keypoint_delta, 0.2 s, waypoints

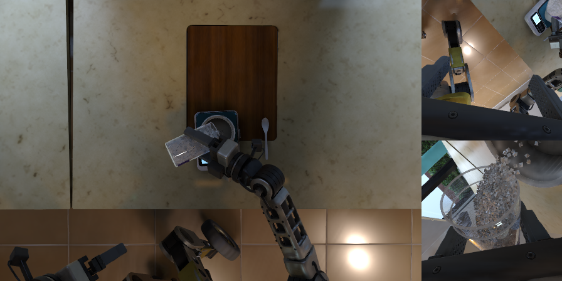R -33 948 -26, -81 41 42, 11 81 -58, 61. L -209 773 -262, 40 91 9, 75 -38 55, 110. Camera 1075, 1 100 -3, 100 -1 0

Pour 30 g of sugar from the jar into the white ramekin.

R500500500501509494499493505 L500500500500500500500500500
